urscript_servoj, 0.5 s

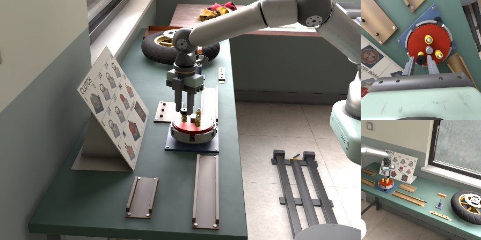R joints -37 52 -46 78 38 66 109, 647 103 107, 0 -1 -100, -83 55 -1, 32. Torso joints 487. Base. Camera 586 1380 700, 5 -90 -44, -100 -6 2
servoj([-0.6384, 0.9100, -0.8114, 1.3655, 0.6716, 1.1480, 1.9043])
rq_move(180)
set_torso([0.487])
set_base([0.000, 0.000, 0.0000])

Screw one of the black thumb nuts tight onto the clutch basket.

servoj([-0.5300, 0.8396, -0.6009, 1.3667, 0.4875, 1.0826, 0.9790])
